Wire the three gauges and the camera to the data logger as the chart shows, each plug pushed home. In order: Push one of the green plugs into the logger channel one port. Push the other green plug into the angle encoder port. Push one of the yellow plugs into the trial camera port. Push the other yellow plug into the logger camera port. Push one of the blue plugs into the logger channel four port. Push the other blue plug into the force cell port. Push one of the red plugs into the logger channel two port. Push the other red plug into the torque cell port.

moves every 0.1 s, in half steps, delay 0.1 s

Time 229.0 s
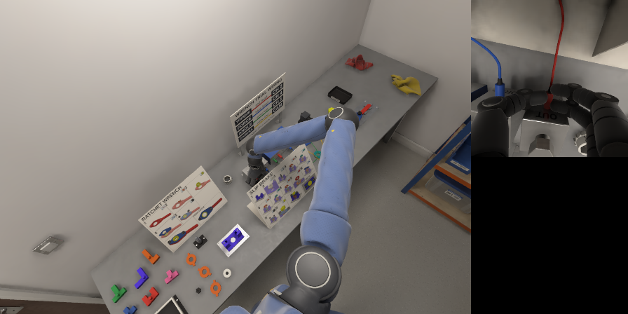C558 R480851422497600503435500424003t500485658i515511658m485512660e570701402

hold
Rt500516490i500488495m500487493
Rt500506495i500497498m500496496
Rt500495500i500507501m500506499
Rt500492501i500511501m500510500
Rt500491502i500512502m500511501
Rt500493501i500507502m500507502
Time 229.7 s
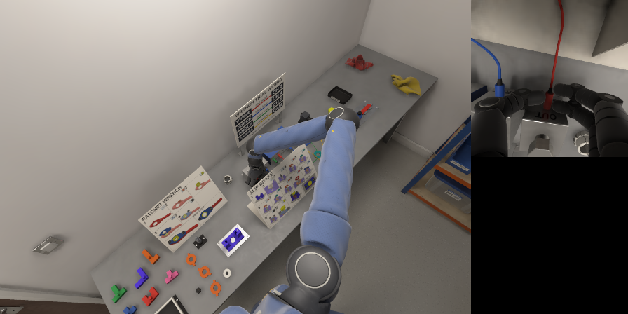C558 R480851422497600503435500424015t500480658i515518659m485518659e571701402

Rt500498500m500502501
hold
R501490496i500499500
R503480495
R504460493498500500500
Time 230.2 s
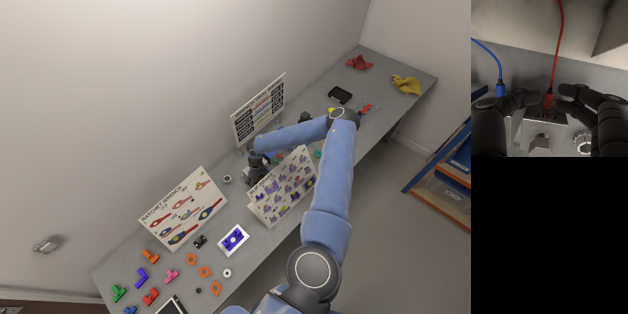C558 R481850422497600503435500424023t500476659i515522661m485522661e571701401

R504438493497500497500
R500420498497504495500e509480498
R499408506495508495500e509476498
R495408511497512497500
R494416515499514498500
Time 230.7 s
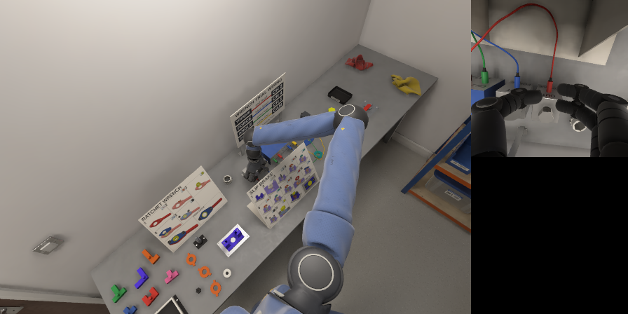C558 R481831422499600501432500427022t500477659i515521660m485522661e576696400

R497434514499512498500
R498454510499508498500
R497474503
R498488500500502500500
R500496498500502500500
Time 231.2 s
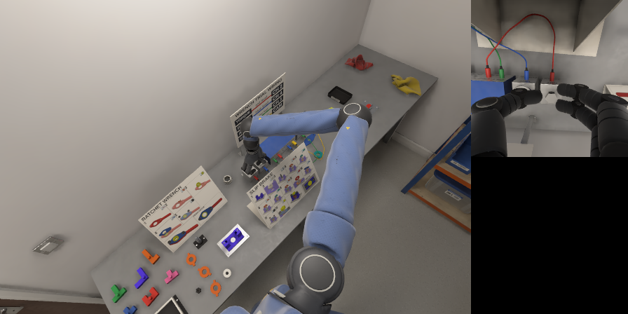C558 R480818425499600500427500432022t500477659i515521660m485522661e579694399

hold
hold
R499496496
hold
hold
hold
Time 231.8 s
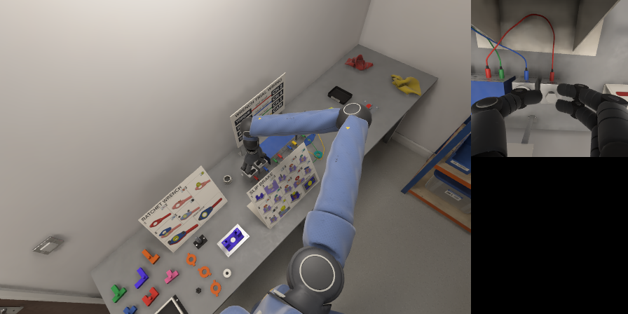C558 R480818425500600500426500433022t500477659i515521660m485522661e579694399

R493496488
R480496474
R460498455
R442498436
R425496419e434494525
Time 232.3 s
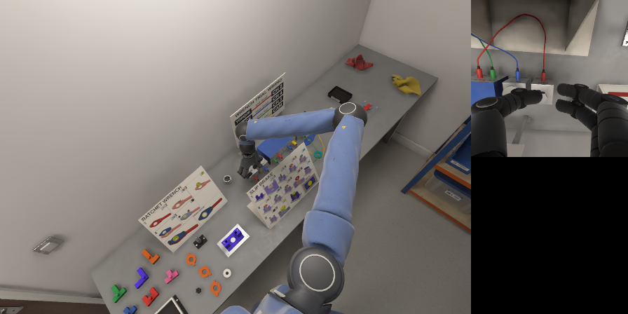C558 R474818418500600500426500433022t500477659i515521660m485522661e575694400

R418496409
R417496403
R427498397
R441498390e426502516
R455498382
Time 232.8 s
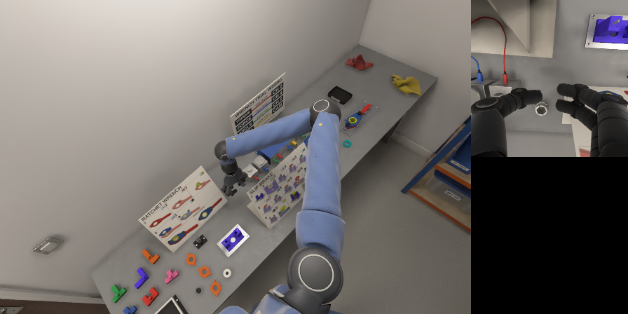C558 R453818393500600500426500433022t500477659i515521660m485522661e554694407

R471496377
R488498373
R512502377
R537506384e482512499
R562510394e508510500
